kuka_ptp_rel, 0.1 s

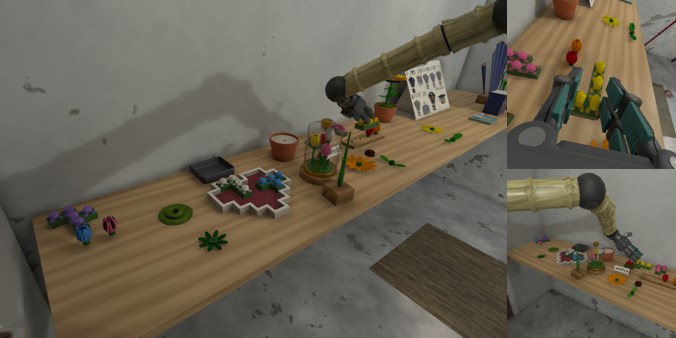R joints 99 54 45 76 56 86 130, 775 -754 167, -9 -82 -56, -99 12 -1, 35. Torso joints 744. Base. Camera 261 361 555, 62 -62 -49, -69 -72 3

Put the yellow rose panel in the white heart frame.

PTP_REL {A1 1.23, A2 -0.45, A3 -0.16, A4 1.95, A5 -1.36, A6 -0.35, A7 -0.85}
GRIP(33.8)
